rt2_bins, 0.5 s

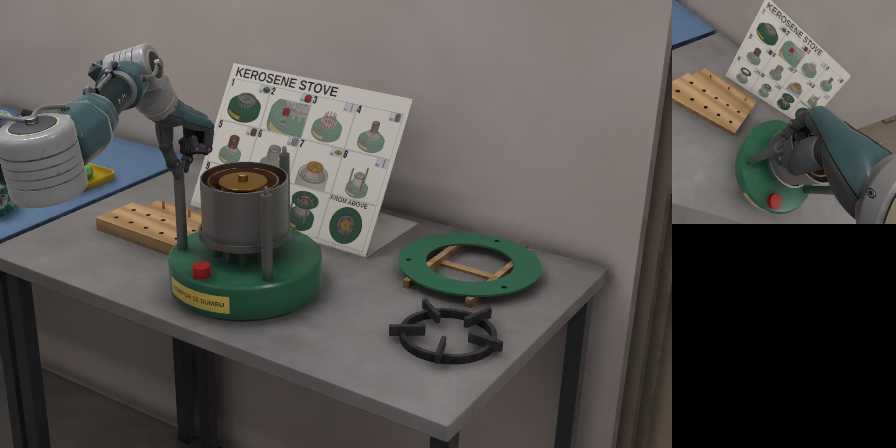R 443 -352 215, 3 4 -100, 100 -2 3, 2, tips 11 35 124, 20 59 126, 6 45 70, -10 42 61, -22 41 56. Base. Camera -745 -1508 840, 75 53 -40, 58 -81 1

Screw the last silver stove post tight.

0 128 128 128 128 128 128 229 127 114 131 124 142 132 128 128 128 128 128 128 128 128 128 128 128 128
